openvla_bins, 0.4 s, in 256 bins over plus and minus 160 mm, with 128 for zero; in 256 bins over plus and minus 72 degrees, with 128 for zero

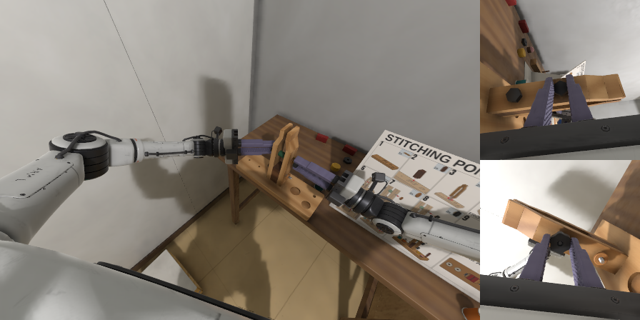R 189 13 530, -72 -51 48, 20 50 84, 34. L 111 -45 583, 100 -1 2, 1 -68 -73, 22. Base. Head 15 47. Camera 560, 0 -68 -73

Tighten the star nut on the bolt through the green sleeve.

128 128 128 79 94 159 43 128 128 128 128 128 128 0 128 128 128 128 128
